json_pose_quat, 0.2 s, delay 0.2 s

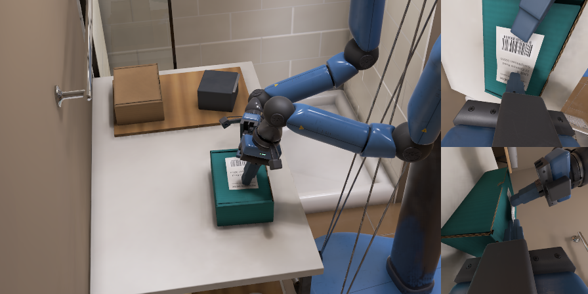R 465 -70 936, 54 84 -10, 4 9 99, 0. L 483 20 936, 34 -8 -94, -91 21 -35, 0. Base. Camera 867 1162 2057, -20 -74 -64, -96 29 -3
{"right": {"position": [0.465, -0.070, 0.936], "rotation": [0.193, 0.203, 0.714, 0.642], "gripper": 0.000}, "left": {"position": [0.483, 0.020, 0.936], "rotation": [0.112, -0.614, 0.769, -0.138], "gripper": 0.000}, "base": [0.000, 0.000, 0.000]}

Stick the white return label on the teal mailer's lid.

{"right": {"position": [0.466, -0.069, 0.944], "rotation": [0.187, 0.209, 0.714, 0.642], "gripper": 0.026}, "left": {"position": [0.483, 0.020, 0.929], "rotation": [0.109, -0.615, 0.769, -0.135], "gripper": 0.004}}
